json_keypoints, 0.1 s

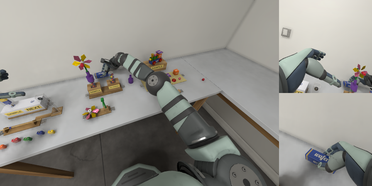R 741 14 49, -1 62 -79, 100 3 0, 16, tips 13 19 104, 12 58 105, 5 37 57, -8 34 51. L 486 271 255, 59 -76 -26, -79 -49 -36, 81, tips 13 10 103, 18 -89 104, 3 -89 105, -11 -90 102. Base. Head -20 48. Camera 129 -25 473, 63 -23 -74, -34 -94 0
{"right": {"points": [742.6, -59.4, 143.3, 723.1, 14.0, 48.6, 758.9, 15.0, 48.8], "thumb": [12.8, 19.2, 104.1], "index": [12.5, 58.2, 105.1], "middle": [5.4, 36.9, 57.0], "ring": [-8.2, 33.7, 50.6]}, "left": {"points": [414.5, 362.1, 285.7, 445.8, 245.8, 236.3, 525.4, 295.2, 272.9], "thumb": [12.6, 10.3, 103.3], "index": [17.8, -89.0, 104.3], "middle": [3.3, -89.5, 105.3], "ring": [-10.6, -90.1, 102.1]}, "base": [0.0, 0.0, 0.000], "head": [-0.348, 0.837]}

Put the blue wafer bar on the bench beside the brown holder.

{"right": {"points": [728.0, -88.5, 175.4, 715.9, -14.9, 80.8, 737.0, -14.3, 80.9], "thumb": [13.7, 25.2, 103.0], "index": [13.7, 51.7, 103.9], "middle": [5.4, 36.9, 54.9], "ring": [-8.2, 34.7, 48.6]}, "left": {"points": [414.2, 361.9, 285.9, 445.4, 245.6, 236.5, 525.1, 295.0, 273.0]}, "base": [0.1, 0.1, 0.000]}
